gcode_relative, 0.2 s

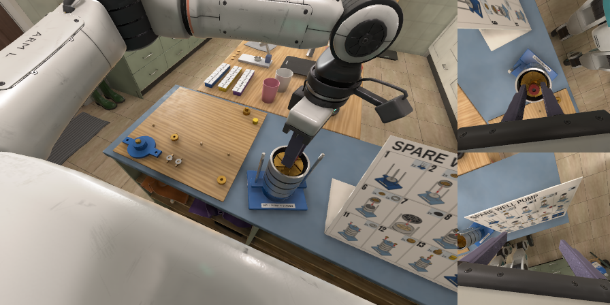R 361 -400 1202, 0 0 -100, -48 -88 0, 128. L 410 -19 1020, 0 0 -100, -94 33 0, 35. Base. Head 23 54. Camera 137 28 1358, 54 23 -81, 39 -92 0

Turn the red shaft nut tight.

T2 G91 G1 X-0.5 Y-0.2 Z0.0 A-0.1 B-0.1 C23.0 S34.8
